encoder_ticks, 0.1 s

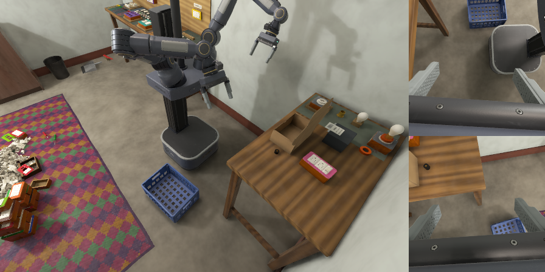R joints 50 36 80 108 95 -66 65, 528 -236 306, 57 -10 -82, -17 -99 0, 110. L joints 22 16 15 95 6 74 74, 423 229 306, -6 -50 -87, -99 12 0, 110. Torso joints 568. Base. Camera 952 -768 856, -46 46 -76, 71 70 0
2619,2462,2962,3281,3132,1294,2787,110,2304,2228,2218,3131,2111,2892,2890,110,568,0,0,2048

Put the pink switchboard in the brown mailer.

2619,2462,2962,3281,3132,1294,2788,110,2304,2228,2218,3131,2111,2893,2890,110,568,61,14,2052
